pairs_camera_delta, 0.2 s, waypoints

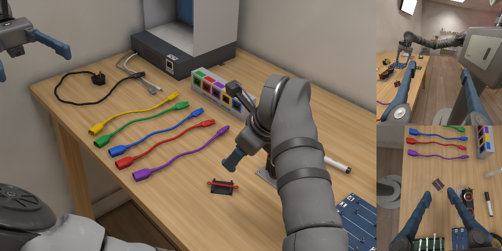R 109 65 905, -20 42 89, 66 -61 44, 45. L -314 -130 847, 61 53 -59, -79 39 -47, 124. Camera 756, -1 -80 -60

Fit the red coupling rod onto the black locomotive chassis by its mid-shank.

R: position x=-16 y=+10 z=+51 rotation rx=-5.6 ry=-11.9 rz=-5.8 | L: position x=+0 y=+0 z=+0 rotation rx=+0.0 ry=+0.0 rz=-0.1
